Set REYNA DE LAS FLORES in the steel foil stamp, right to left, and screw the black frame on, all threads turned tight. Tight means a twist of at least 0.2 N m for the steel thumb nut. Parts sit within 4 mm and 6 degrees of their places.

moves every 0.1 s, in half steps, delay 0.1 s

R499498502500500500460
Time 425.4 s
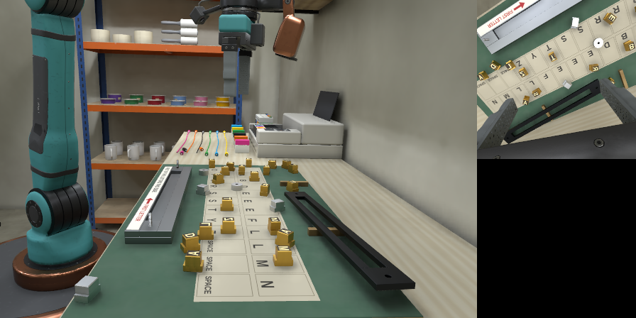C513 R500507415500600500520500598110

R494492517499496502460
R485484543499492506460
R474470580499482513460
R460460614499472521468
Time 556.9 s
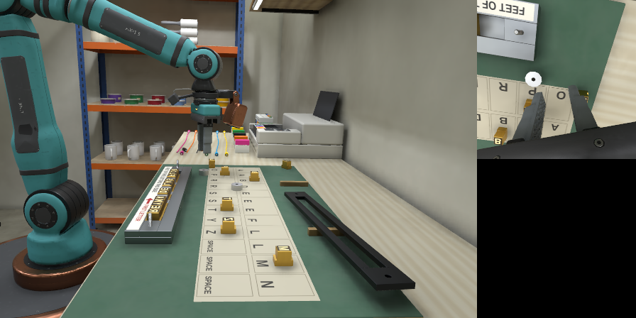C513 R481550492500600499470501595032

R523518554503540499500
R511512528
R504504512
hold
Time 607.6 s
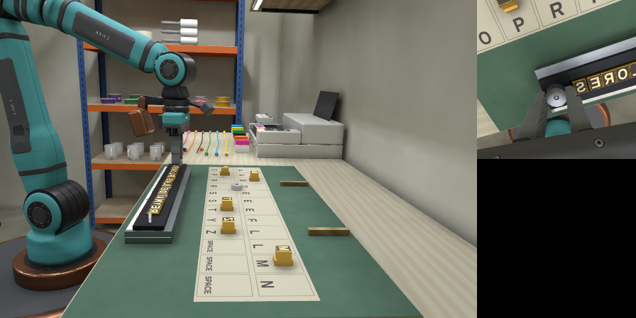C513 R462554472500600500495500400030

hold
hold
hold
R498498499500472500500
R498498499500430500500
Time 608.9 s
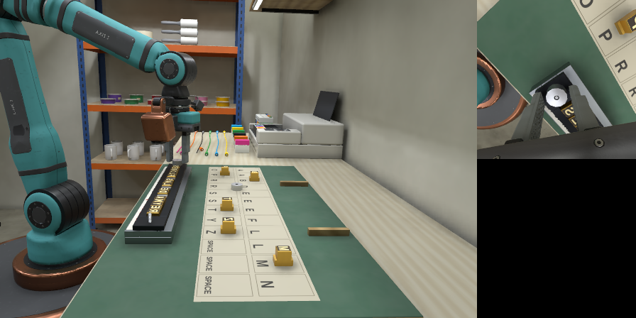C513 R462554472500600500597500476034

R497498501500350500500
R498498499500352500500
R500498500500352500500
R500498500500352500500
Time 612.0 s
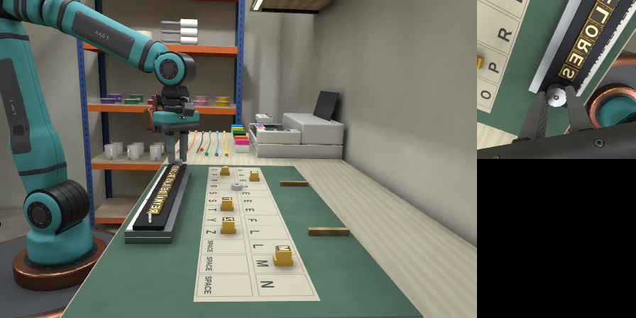C513 R462554472500600500426500432024

R497498501500558500500
R497498501500600500500
R497498501500630500500
R497498501500644500500
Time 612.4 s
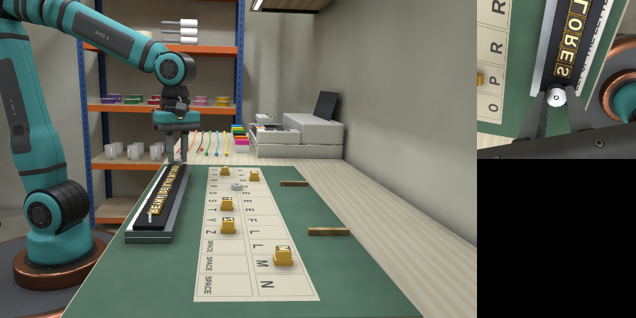C513 R462554472500600500409500458024

R497498501500648500500
R497498501500650500500
R497498501500650500500
R497498501500650500500
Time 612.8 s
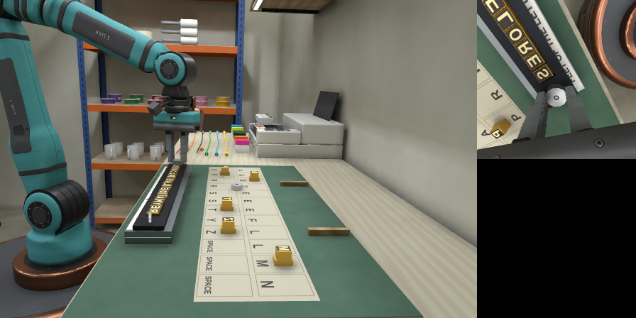C513 R462554472500600500406500535024

R497498501500650500500
R497498501501650498500
R497498501501650498500
R497498501500650500500
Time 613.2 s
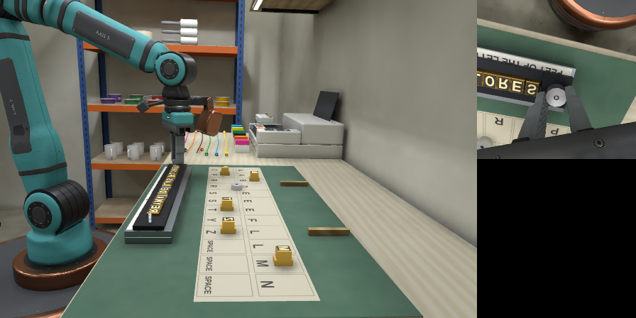C513 R462554472500600500461500592024

R497498501500650500500
R497498501500650500500
R497498501500650500500
R497498501500650500500
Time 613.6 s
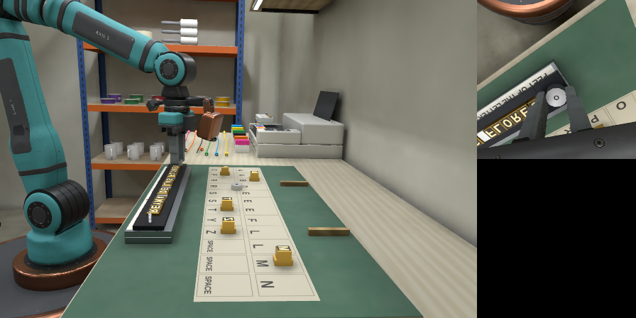C513 R462554472500600500548500588024

R497498501500650500500
R497498501500648500500
R497498501500648500500
R497498501500650500500
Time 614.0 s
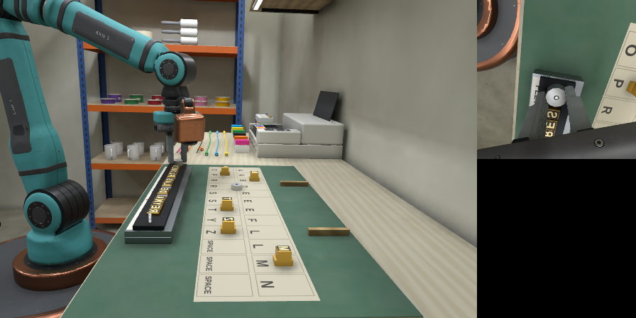C513 R462554472500600500596500526024

R497498501500650500500
R497498501500650500500
R497498501500648500500
R497498501500648500500
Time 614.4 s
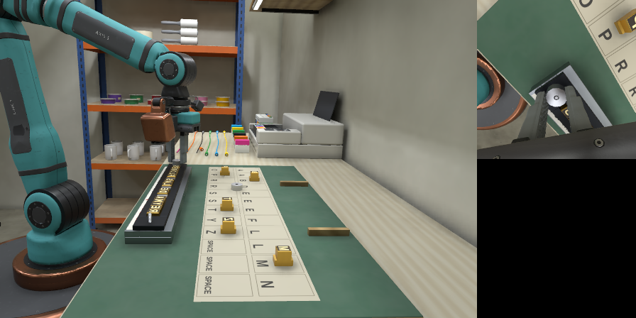C513 R462554472500600500590500457024

R497498501500648500500
R499498502500648500500
R499498502500642500500
R499496502500604500500
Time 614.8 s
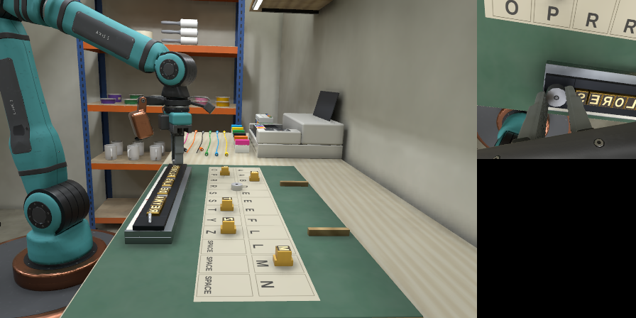C513 R462554472500600500532500405024

R497496501500560500500
hold
hold
hold
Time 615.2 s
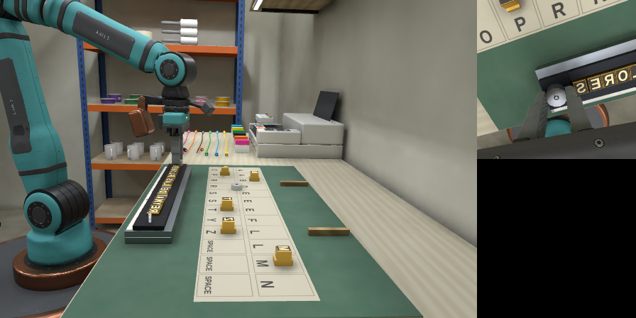C513 R462554472500600500497500400024

hold
R497496501500500500510
hold
hold
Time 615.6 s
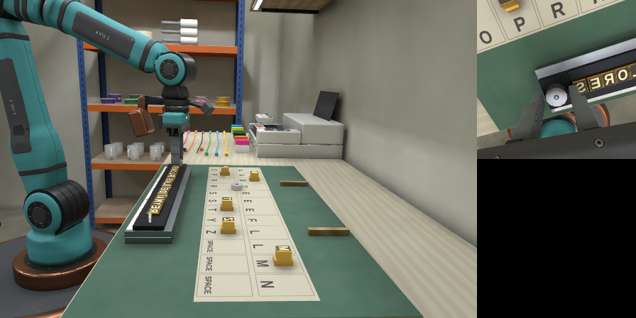C513 R462554472500600500496500400034

hold
R500500500500492500500
R500500500500454500500
R500498500500410500500
R499498502500372500500
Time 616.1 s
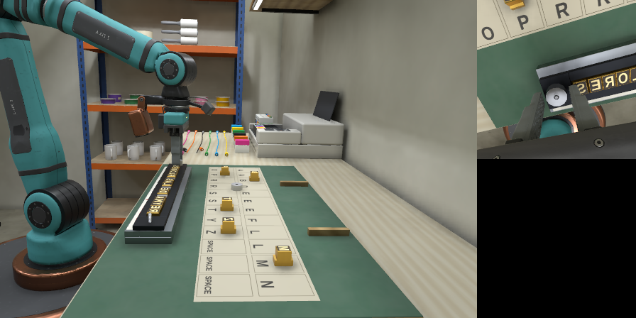C513 R462554472500600500507500400034

R497498501500356500500
R497498501500348500500
R497498501500348500500
R499498502500346500500
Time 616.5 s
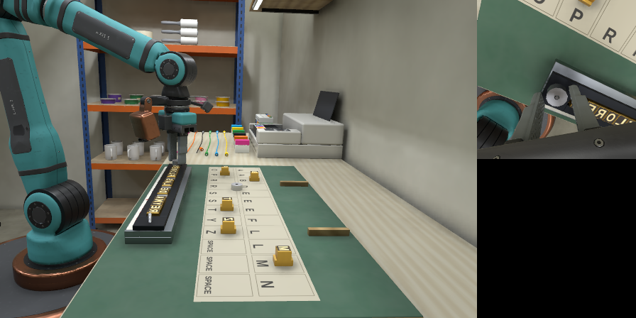C513 R462554472499600500581500441034

R500498500500346500500
R500498500501346498500
R498498499501346498500
R497498501501346498500
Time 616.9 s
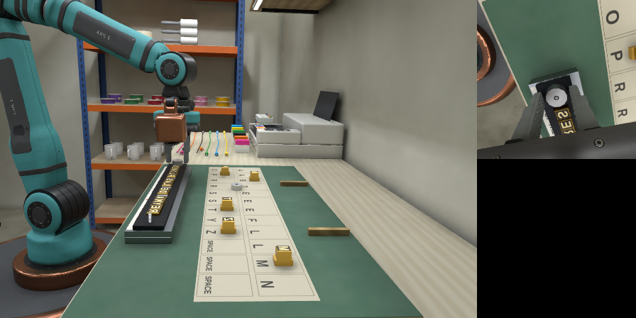C513 R462554472500600500599500510034

R497498501500346500500
R497498501500348500500
R498498499500348500500
R498498499500348500500
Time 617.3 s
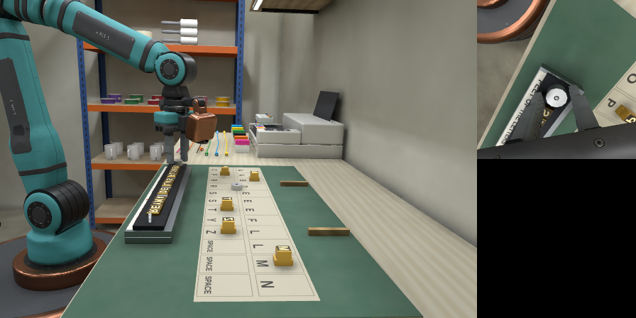C513 R462554472500600500560500580034

R498498499500346500500
R499498502500346500500
R499498502501346498500
R499498502501358498500
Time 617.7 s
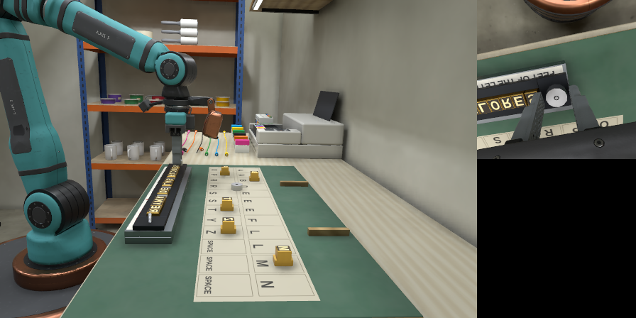C513 R462554472500600499481500598034

R498498499500398500500
R498498499500442500500
hold
hold
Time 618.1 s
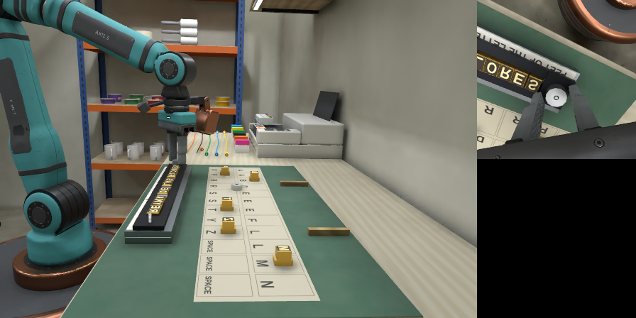C513 R462554472500600500432500573034

hold
hold
R497498501500500500478
hold
hold
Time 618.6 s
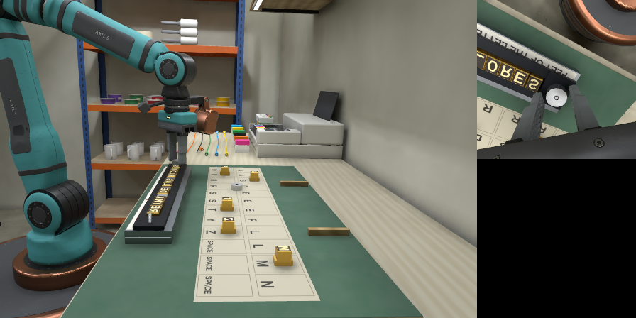C513 R462554472500600500432500573033

hold
R499498502500510500500
R499498502500550500500
R499498502500594500500
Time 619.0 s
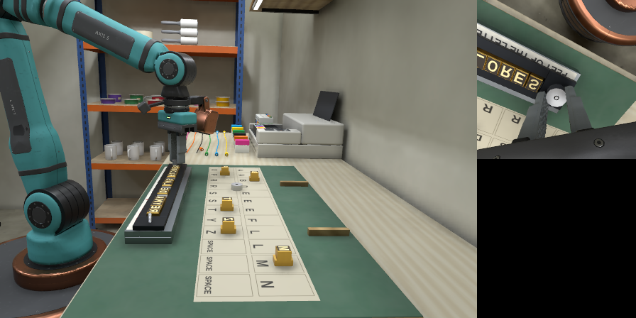C513 R462554472500600500433500575024

R499498502500630500500
R499498502500644500500
R499498502500650500500
R497498501500650500500
